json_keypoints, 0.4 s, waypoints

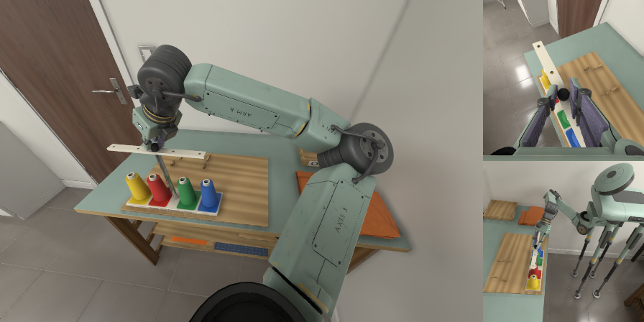R 602 291 1058, 32 56 -77, 87 -50 0, 21. Base. Camera 241 7 1310, 76 7 -64, 9 -100 0
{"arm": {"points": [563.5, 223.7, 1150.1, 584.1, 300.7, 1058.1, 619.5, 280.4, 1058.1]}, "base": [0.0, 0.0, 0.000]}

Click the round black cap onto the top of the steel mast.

{"arm": {"points": [563.5, 223.7, 1150.1, 574.9, 305.9, 1058.1, 628.7, 275.1, 1058.1]}, "base": [-0.1, 0.0, 0.000]}
